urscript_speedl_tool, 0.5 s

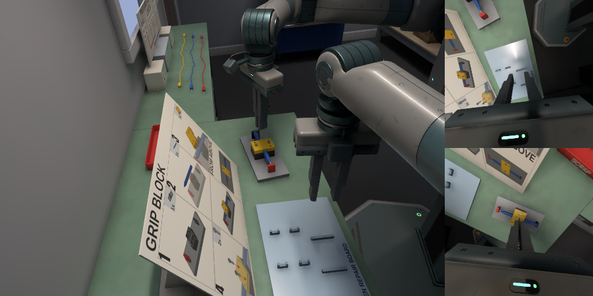R 63 474 667, 0 100 0, -43 0 90, 3. L 158 456 391, 0 100 0, 100 0 -7, 30. Base. Camera 597, -6 64 77, 100 9 0

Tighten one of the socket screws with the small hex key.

speedl(in_tool([0.010, 0.000, 0.006, 0.00, 0.01, 1.58]), a=5) # right
rq_move(254) # right
speedl(in_tool([0.000, 0.000, 0.000, 0.00, 0.00, 0.00]), a=5) # left
rq_move(195) # left
set_base([0.000, 0.000, 0.000])
